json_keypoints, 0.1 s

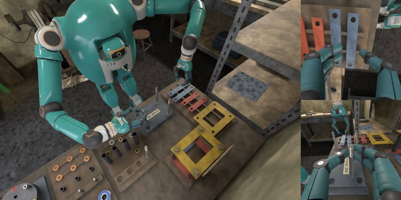R 476 -81 140, 0 98 -18, 100 0 0, 6, tips 0 -11 146, 12 12 146, -12 12 147. L 413 239 79, 4 -14 -99, -100 0 -4, 36, tips 0 27 146, 12 -26 147, -12 -26 147. Base. Camera 794 -251 705, -49 34 -80, 62 79 -5
{"right": {"points": [476.2, -198.6, 161.8, 463.0, -80.6, 139.9, 489.4, -80.6, 139.8], "thumb": [0.0, -11.4, 145.5], "index": [11.5, 12.1, 146.3], "middle": [-11.5, 12.0, 146.7]}, "left": {"points": [407.9, 256.4, 197.6, 385.2, 239.1, 77.7, 440.9, 239.3, 80.1], "thumb": [0.0, 27.0, 145.6], "index": [11.5, -25.8, 146.6], "middle": [-11.5, -25.8, 146.6]}, "base": [0.0, 0.0, 0.000]}

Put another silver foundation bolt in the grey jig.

{"right": {"points": [476.1, -198.4, 155.9, 466.3, -80.5, 133.6, 486.3, -80.5, 133.6], "thumb": [0.0, -1.3, 141.1], "index": [11.5, 5.7, 144.0], "middle": [-11.5, 4.1, 144.3]}, "left": {"points": [407.9, 256.5, 197.4, 385.3, 239.2, 77.6, 440.9, 239.4, 79.9], "thumb": [0.0, 26.7, 144.7], "index": [11.5, -26.1, 146.9], "middle": [-11.5, -26.1, 146.9]}}
